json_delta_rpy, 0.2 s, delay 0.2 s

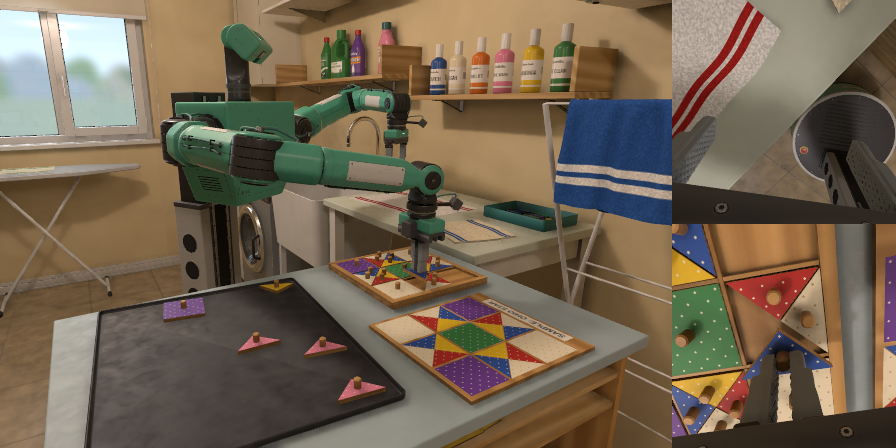R 693 -132 64, 0 -1 -100, 86 -50 0, 11. L 406 412 221, 0 0 -100, 0 -100 0, 110. Base. Camera 1021 -1093 439, -48 84 -26, 87 50 -1

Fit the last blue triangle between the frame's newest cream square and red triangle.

{"right": {"position": {"x": -0.2, "y": -1.0, "z": -8.4}, "grip": 0.00}}
